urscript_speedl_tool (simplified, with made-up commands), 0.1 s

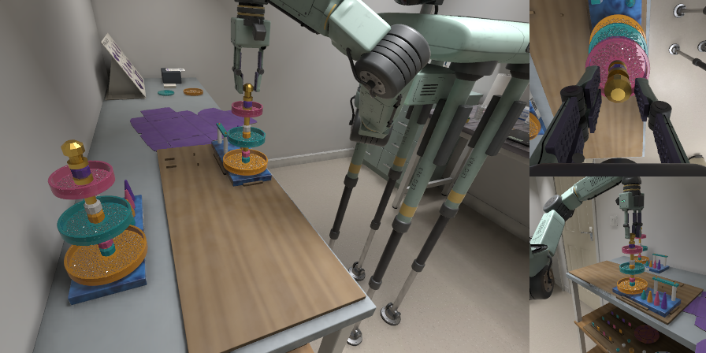R -31 171 719, 0 100 0, 95 0 31, 36. Base. Camera 450, 4 53 85, 100 -7 0

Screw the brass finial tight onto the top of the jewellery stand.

speedl(in_tool([-0.002, 0.008, 0.002, 0.00, 0.00, 0.00]), a=5)
rq_move(255)
set_base([0.000, 0.000, 0.00])
